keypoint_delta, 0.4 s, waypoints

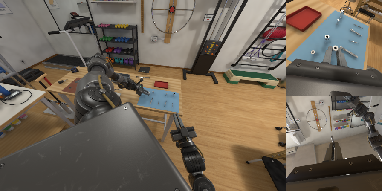R 181 457 283, -15 -16 98, -98 16 -13, 5. L 46 638 643, 81 59 5, 7 0 -100, 16. Camera 683, 0 72 69, 100 0 0

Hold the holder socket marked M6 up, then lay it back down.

R500499499494502499504500500 L551437395498496483510492450
